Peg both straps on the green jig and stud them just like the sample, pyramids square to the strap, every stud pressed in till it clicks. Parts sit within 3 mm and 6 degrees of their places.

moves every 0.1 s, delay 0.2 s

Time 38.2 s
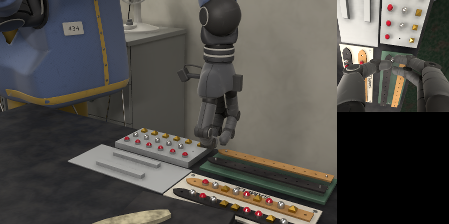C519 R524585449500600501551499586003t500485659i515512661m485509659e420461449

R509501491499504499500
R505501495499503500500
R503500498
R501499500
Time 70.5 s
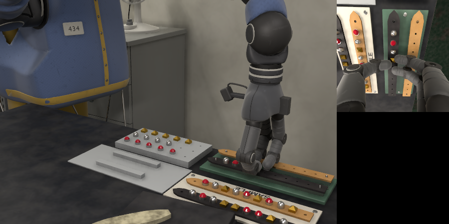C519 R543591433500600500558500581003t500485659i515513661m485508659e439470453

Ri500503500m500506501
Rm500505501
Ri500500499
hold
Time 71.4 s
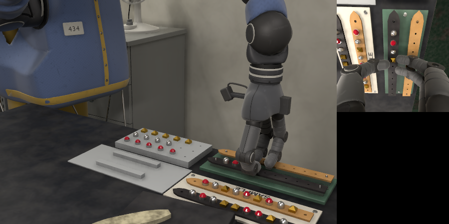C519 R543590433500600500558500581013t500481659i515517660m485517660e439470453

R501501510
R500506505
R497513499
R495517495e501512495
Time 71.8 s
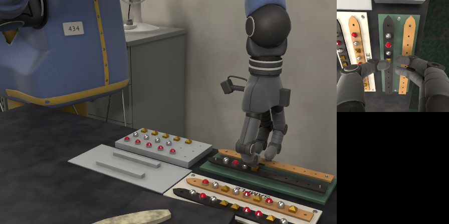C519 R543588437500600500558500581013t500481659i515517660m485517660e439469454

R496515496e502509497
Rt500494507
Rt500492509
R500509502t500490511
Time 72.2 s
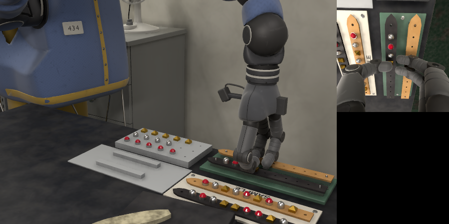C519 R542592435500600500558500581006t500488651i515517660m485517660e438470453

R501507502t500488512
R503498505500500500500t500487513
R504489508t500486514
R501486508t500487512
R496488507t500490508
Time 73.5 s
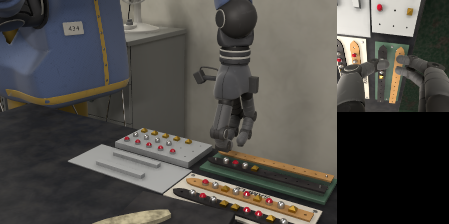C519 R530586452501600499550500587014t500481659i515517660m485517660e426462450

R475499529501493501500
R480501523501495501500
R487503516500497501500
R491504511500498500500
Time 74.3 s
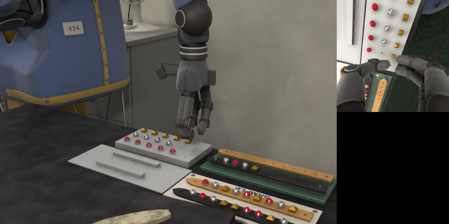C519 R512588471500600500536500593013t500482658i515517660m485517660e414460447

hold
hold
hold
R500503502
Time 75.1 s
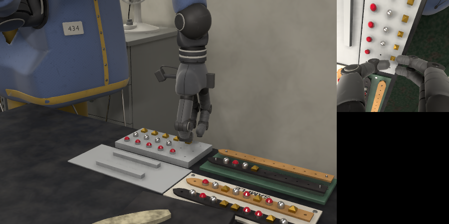C519 R512590472500600500535500594013t500482658i515517660m485517660e414461447

R500500502
hold
Rt500504500i500496500m500496500
Rt500505500i500495500m500495500
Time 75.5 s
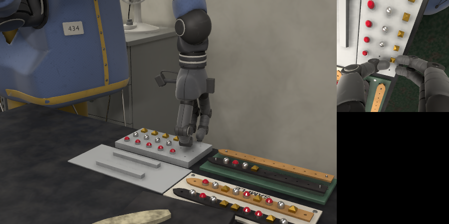C519 R512592472500600500535500594013t500482658i515517660m485517660e415462447

Rm500495500
Rt500504500i500495500m500495500
Rt500499500i500499500m500495500
Rm500498500
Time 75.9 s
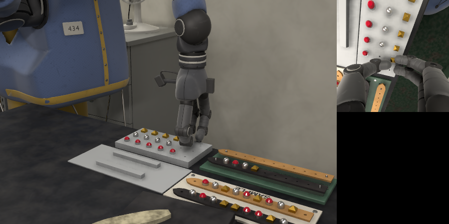C519 R512592472500600500535500594005t500486659i515513660m485512660e415462447

Rt500501498i500498498m500500499
Rt500503499i500497499m500500499
Rt500504499
Rt500503499
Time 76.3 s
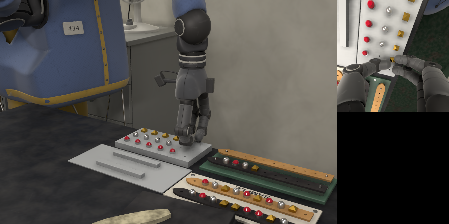C519 R512592472500600500535500594003t500485658i515512660m485509660e415462447

hold
hold
R500495501
R500491501
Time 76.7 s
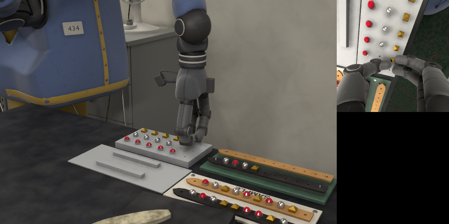C519 R512592472500600500535500594003t500486659i515513661m485509659e415462447

R501486500
R503484498
R507487493500501500500
R512490487500503500500
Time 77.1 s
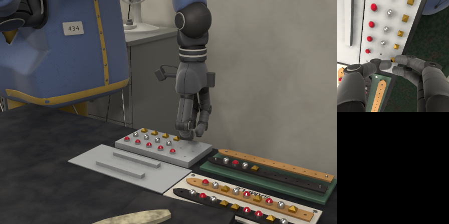C519 R512588472500600500535500594003t500486659i515513661m485509659e414460447

R520494478500505501500e514501504
R527497470500506500500e520504505
R530499467499506500500e522508504
R529499468499506500500e523510504
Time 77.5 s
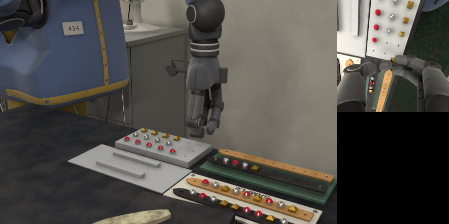C519 R519585463500600501540499591003t500486659i515513661m485509659e417459449

R529499468499506500500e524510505
R529498468499506499500e525510506
R529499468499506499500e527511507
R528499468499506500500i500496498m500499500
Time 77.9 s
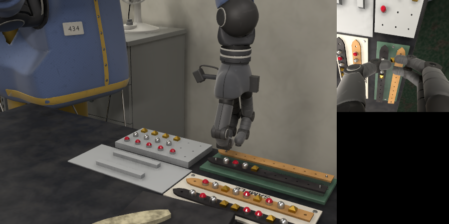C519 R533585448499600501549500587003t500486659i515513661m485509659e427462451

R523499474499506500500
R518500480499504499500
R513501486499503499500
R509501491
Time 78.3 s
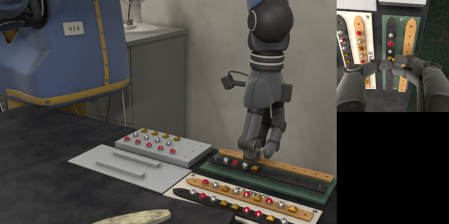C519 R544585434499600501556499583002t500486659i515513661m485509659e439467455

R506501495499501500500
R503500498
R501500500
R500499501499500499500
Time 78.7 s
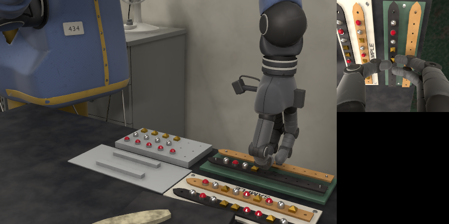C519 R548586430499600501558500581002t500486659i515513661m485508659e444470456

hold
hold
hold
hold
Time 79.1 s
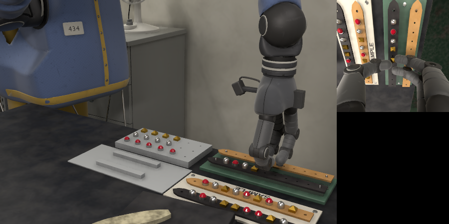C519 R548587430500600500558500581002t500486659i515513661m485508659e444470456

hold
R499501502
R498504502
R498504502
R499503502
R499503501
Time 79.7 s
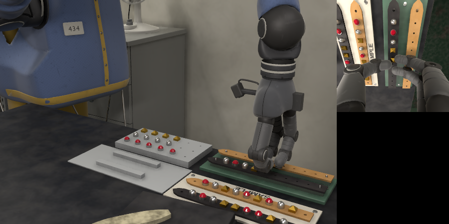C519 R547588430500600500558500581002t500486659i515513661m485508659e443470455

R500502501
R500501501
R500501501
hold
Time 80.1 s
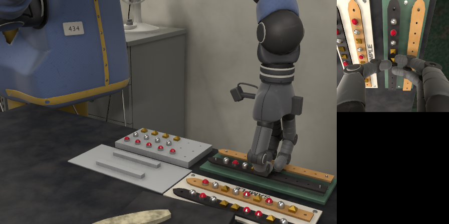C519 R547590430500600500558500581002t500486659i515513661m485508659e443471455

Ri500495497
hold
hold
Rt500501500i500498499
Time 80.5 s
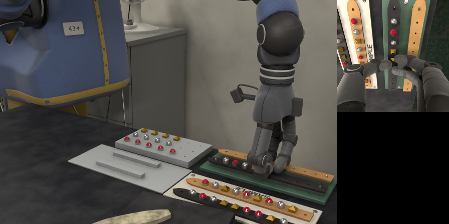C519 R547590430500600500558500581002t500486659i515513661m485508659e443472455

Rt500501500i500500501
Rt500498500i500502500m500502500
Rt500497500i500503500m500503500
Rt500495500i500505500m500507500
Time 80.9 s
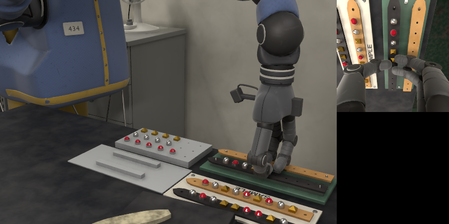C519 R547590430500600500558500581002t500486659i515513661m485508659e443472455

Ri500504500m500507501
Rt500498499i500502499
hold
R500496502
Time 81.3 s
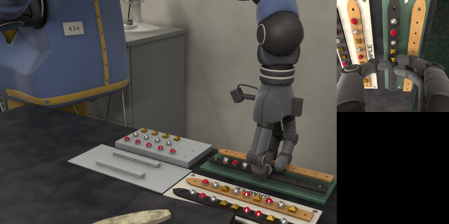C519 R547590430500600500558500581012t500481659i515517661m485515660e443472455

R500492502m500501500
R500491505
R501493511e504496504
R501497512
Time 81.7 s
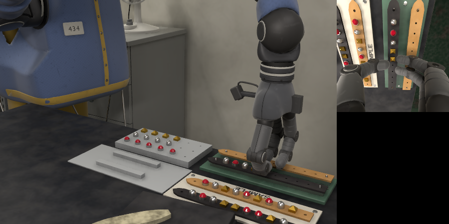C519 R547589431500600500558500581013t500481658i515517660m485517660e443471455

R500502508
R498509501
R497515496
R496515496500499500500t500499502
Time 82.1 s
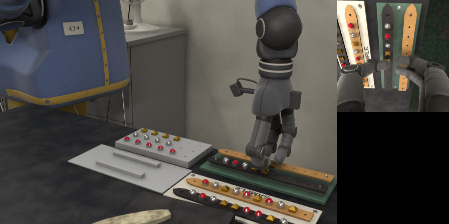C519 R547589434500600500558500581014t500481658i515517660m485517660e443469456

R498512498t500497505
Rt500494507
Rt500492509
Rt500491511
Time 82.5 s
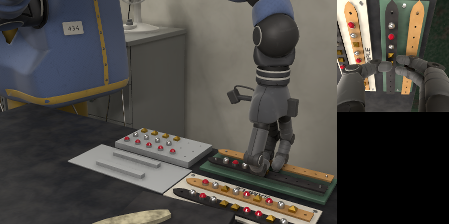C519 R546592433500600500558500582007t500487651i515517660m485517660e443472454

R502502503t500489512
R504492507t500488513
R503486508t500487512
R499486506t500490509
R491489506
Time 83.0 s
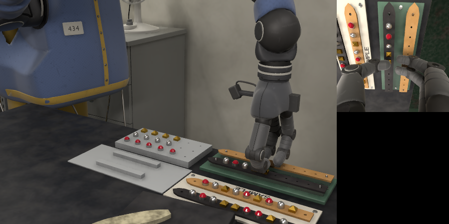C519 R547589434500600500558500582014t500481660i515517660m485517660e443471455

R484493509500498500500t500504496
R474497514500496500500t500507493e479492492
R464498520500494500500t500507493
R457498523500493500500
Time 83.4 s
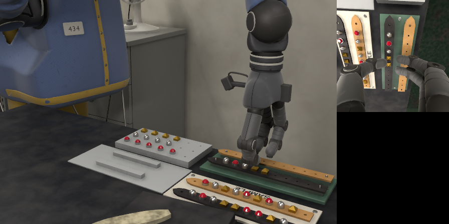C519 R542586437500600500556500583019t500476664i515517660m485517660e438467454

R455499523501492501500t500502499
R456499524501492501500e464493490
R456499524501492501500e464493491
R460499522501493501500e468496492
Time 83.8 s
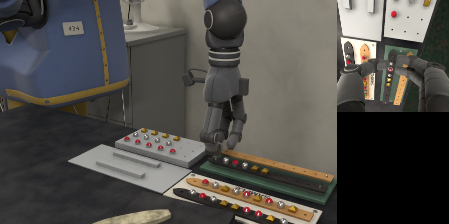C519 R523586447500600500546500589014t500481659i515517660m485517660e421463448

R467501518500495501500
R476502513500496501500
R484504509501497501500
R489505506
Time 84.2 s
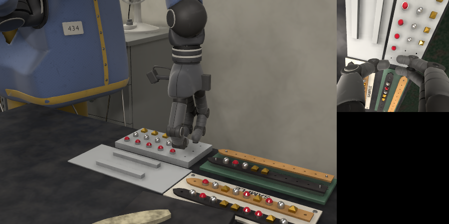C519 R507586456500600499538501593013t500481659i515517660m485517660e406460445

R493503504500499500500
R496501503500499500500
hold
hold
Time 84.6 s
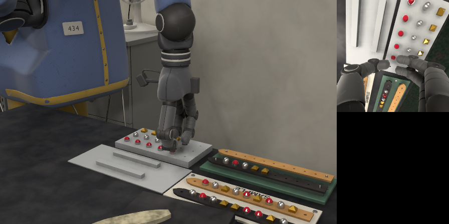C519 R502588458500600500535500594013t500481659i515517660m485517660e402461444

hold
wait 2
R500502502
R500505502
R501507501
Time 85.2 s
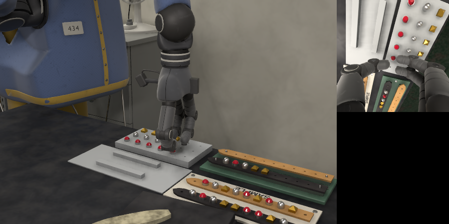C519 R502589458500600500535500594013t500481659i515517660m485517660e402461444

R501506501
R500503501
hold
hold
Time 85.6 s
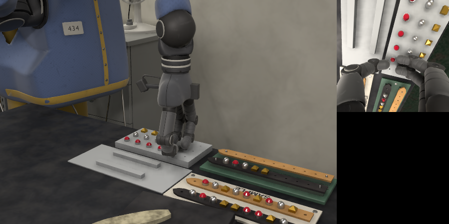C519 R503592458500600500535500594013t500481659i515517660m485517660e403463443

Rt500504500i500496500m500496500
Rt500505500i500495500m500495500
Ri500495500m500495500
Rt500504500i500495500m500495500
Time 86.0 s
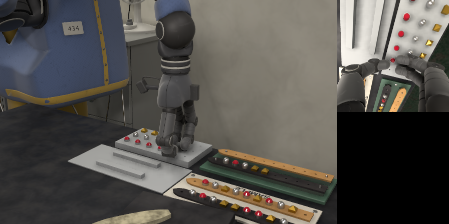C519 R502592458500600500535500594010t500483659i515516660m485515660e403463443

Rt500499500i500499500m500495500
Rt500499499i500500499m500495500
Rt500502498i500498498m500500499
Rt500504498i500497499m500500499
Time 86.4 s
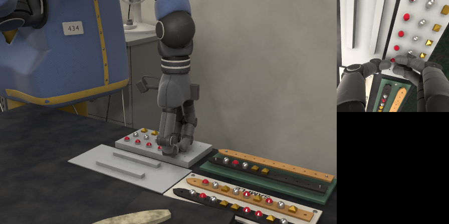C519 R502592458500600500535500594004t500485660i515513661m485509660e403463443

hold
Ri500496499
hold
hold
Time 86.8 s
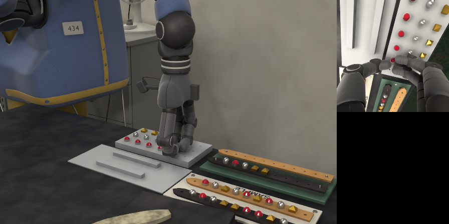C519 R502592458500600500535500594003t500485659i515514661m485509659e403463443

R500496501e501497502
R500491501
R501486501
R503484499
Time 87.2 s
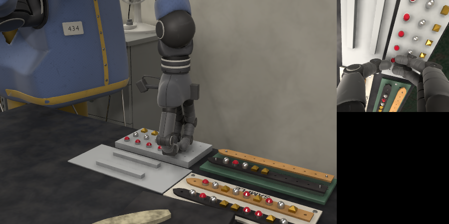C519 R502591458500600500535500594003t500486659i515514661m485509659e403462443

R510486495500501500500
R518490491500503501500
R528494484500504501500
R537497480500505500500e532505506
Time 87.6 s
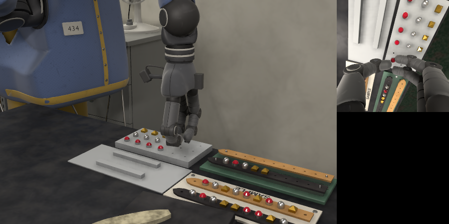C519 R506585456500600500537500593003t500486659i515514661m485509659e403459445

R541499477500507500500e536507507
R541498477499507499500e537509508
R540499476499506499500e537511509
R540498476499506499500e539512510
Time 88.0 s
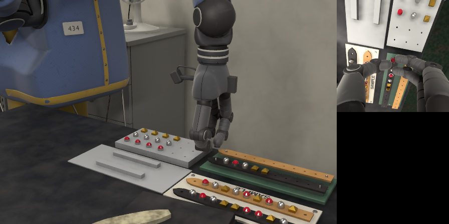C519 R522585446499600501545499589003t500486659i515514661m485509659e417461448

R541498477499507499500e541513512
R539499478499506500500
R533500481499505500500t500502499i500495497
R526500486498504499500
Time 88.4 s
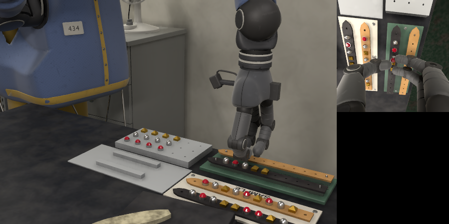C519 R540585435499600501553499585003t500486659i515514661m485509659e434465453

R518500490498503499500
R512501494499502499500
R507501496
R504501498
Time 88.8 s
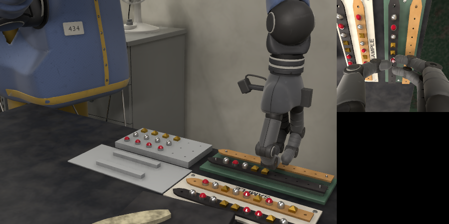C519 R551585428499600501558500582003t500485659i515514661m485509659e447470458

hold
hold
hold
hold
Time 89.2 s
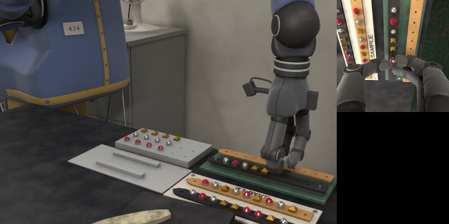C519 R552586427500600500558500581003t500485659i515514661m485509659e449471458

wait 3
R498502502500501500500
R497505502
R498505502
R499503502
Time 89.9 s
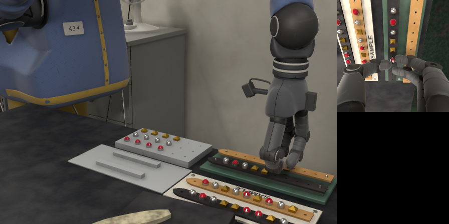C519 R552587427500600500559500581003t500485659i515514661m485509659e448472458

R499502501
R499502501
R500502501
R500501501
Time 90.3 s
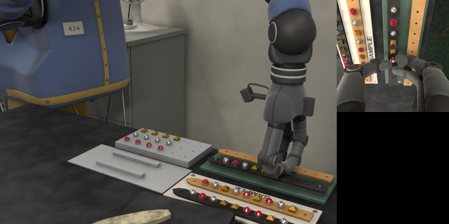C519 R551589427500600500559500581003t500485659i515514661m485509659e448473457

hold
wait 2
Rt500501500i500497499
Rt500500501i500499500
Rt500498500i500502500m500502500
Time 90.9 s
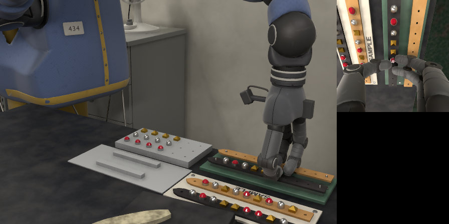C519 R551590427500600500559500581003t500485659i515513661m485509659e448474457

Rt500497500i500503500m500503500
Rt500495499i500505500m500506500
Rt500497499i500503499m500506500
hold
